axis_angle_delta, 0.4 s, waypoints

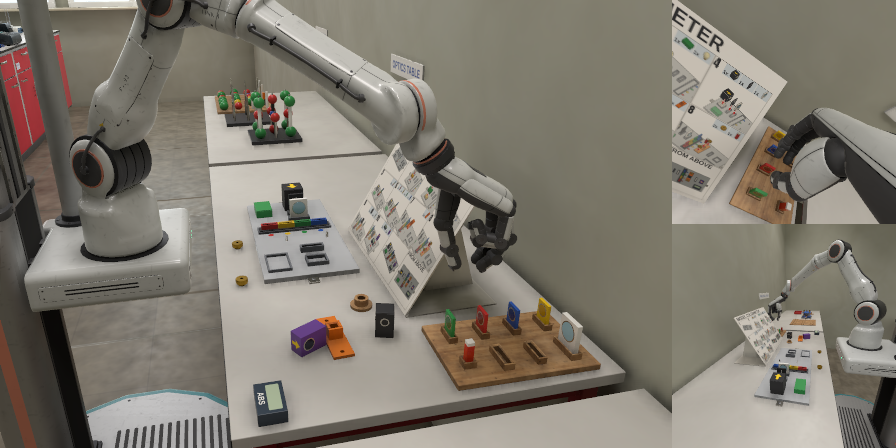R 657 -336 157, -1 -1 -100, 100 -8 -1, 22, tips 21 45 177, 34 88 178, 9 88 178, -14 57 94, -30 56 84. Base. Camera 248 -1117 592, 21 89 -40, 97 -23 -1

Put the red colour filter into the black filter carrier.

position: 2.6 -1.7 -6.6; rotation: 0.02 -0.16 0.99 3.6; gripper: 2.2; thumb: 0.0 -0.1 0.0; ring: 0.0 0.0 0.0; little: 0.0 0.1 -0.1
base: 0.0 0.0 0.0
